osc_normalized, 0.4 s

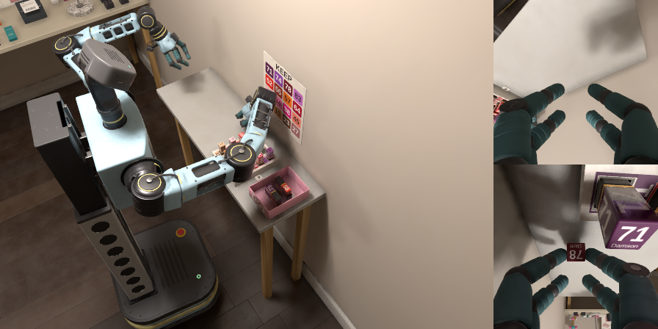R 518 140 62, -9 51 -85, -98 -18 0, 18, tips 19 -17 131, 19 18 131, -19 16 131, -19 -17 131. L 375 431 187, 41 -23 -88, 48 88 0, 26, tips 19 21 131, 19 -21 131, -19 -21 131, -19 21 131. Base. Camera 76 -933 1228, 23 58 -78, 91 -42 -4

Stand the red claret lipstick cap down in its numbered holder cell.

[-0.008, -0.164, 0.533, 0.056, 0.005, -0.005, 0.72, 0.000, 0.000, 0.000, 0.000, 0.000, 0.000, 0.000, 0.000, 0.000, 0.000, 0.000, 0.000, 0.000, 0.000, 0.000, 0.000, 0.000, 0.000, 0.52, 0.000, 0.000, 0.000, 0.000, 0.000, 0.000, 0.000, 0.000, 0.000, 0.000, 0.000, 0.000, 0.000, 0.000, 0.000]
